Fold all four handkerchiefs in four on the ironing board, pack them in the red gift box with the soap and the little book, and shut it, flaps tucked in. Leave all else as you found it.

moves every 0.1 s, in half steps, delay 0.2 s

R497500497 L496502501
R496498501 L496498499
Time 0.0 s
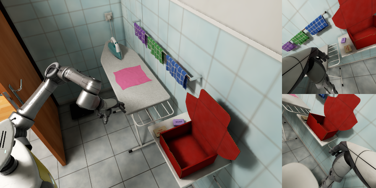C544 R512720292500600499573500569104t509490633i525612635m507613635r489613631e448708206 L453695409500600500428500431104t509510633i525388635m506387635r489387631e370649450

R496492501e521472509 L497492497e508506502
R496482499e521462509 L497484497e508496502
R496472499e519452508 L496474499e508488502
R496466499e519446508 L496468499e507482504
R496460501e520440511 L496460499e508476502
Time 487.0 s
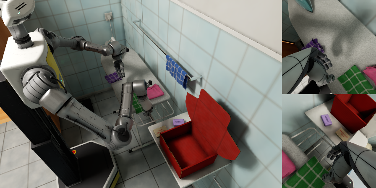C544 R493732457475584548558553438057t513514634i525588636m507588635r489588631e462681362 L452717532529573438526432431026t515470634i525429636m507428635r489428631e359667572

R499494498502470484500 L484484533502500492500
R499494498502470484500t500499500i500501500m500501500r500501500 L484484533504500493500
R499496498502470484500 L486484534502500492500
R497496497502470484500t500499500i500501500m500501500r500501500 L486484534502500492500
R497496497502470484500 L486484532502500492500
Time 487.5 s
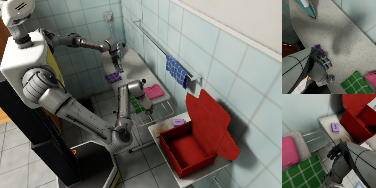C544 R493730457475587542578544456059t512513634i525589636m507589635r489589631e463677357 L448713541533573440522432430026t515470634i525429636m507428635r489428631e350662576

R497496497502470484500t500499500i500501500m500501500r500501500 L484486531502500492500
R497498497502468484500e512486503 L484486531502500492500
R497498497502470484500t500499500i500501500m500501500r500501500 L486486532502500492500
R497498497502470484500 L487486530504500493500
R497500497502470484500t500499500i500501500m500501500r500501500 L487486530504500493500
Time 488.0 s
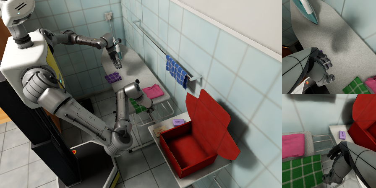C544 R492729457477591535593531481061t512512634i525590636m507590635r488590631e464674352 L445709550538571441517431429026t515470634i525429636m507428635r489428631e341657579

R499498498502470484500t500499500 L487486530502498492500
R497498497502470484500t500499500i500501500m500501500r500501500 L487486530502500492500
R497500497502470484500t500499500e510488502 L487488528502500492500
R497500497502470484500t500498500i500501500m500501500r500501500 L487488528502500492500
R499500498504470484500r500501500 L490488526502500492500
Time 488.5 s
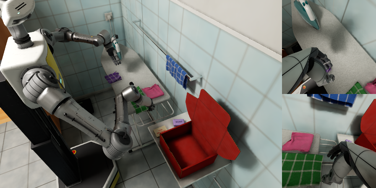C544 R492729457482594530598517508064t512511634i525591636m507591635r488591631e464671348 L442705559543569442512432428026t515470634i525429636m507428635r489428631e333653580

R497502497505468487500i500502500m500502500r500502500 L489488528504500493500
R497502497507468487500t500499500 L488488526503498495500
R499502496509470488500t500498500i500502500m500502500r500502500 L488490526501498494500
R497502495509468490500 L490490526501500494500
R499502498507468489500i500501500m500501500 L490488526503500495500
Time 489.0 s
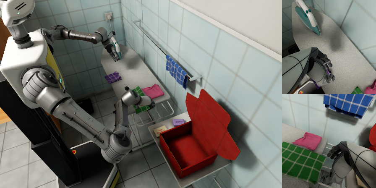C544 R492729457486595529593503537067t512509634i525593636m507593635r488594631e464668342 L440702567547568443509433427026t515470634i525429636m507428635r489428631e326648580

R499502498507468489500r500501500e513484505 L490488524503500495500e495486503
R499504498509470490500t500498500i500501500m500502500r500502500 L490488524503500495500
R499504498509470488500 L490490524503500495500
R496506499507468487500i500502500 L488490524503500495500
R497504497507468489500 L490490524501500494500
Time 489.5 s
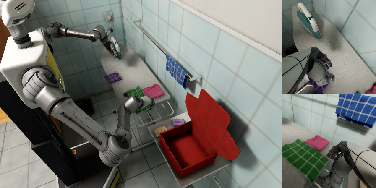C544 R491729458487594531576489564072t511507634i525595636m507595635r488596631e464664338 L437699576551566445505434425026t515470634i525429636m507428635r489428631e321643581

R499504498509468490500t500498500i500502500m500501500r500501500 L490490524501500494500
R498506500509468490500 L492490525503500495500
R498506500507468489500i500502500m500502500r500502500 L491490522503500495500
R498506500507470489500 L491490522503498495500
R496506499507470489500t500498500m500502500r500502500 L493490523503498495500
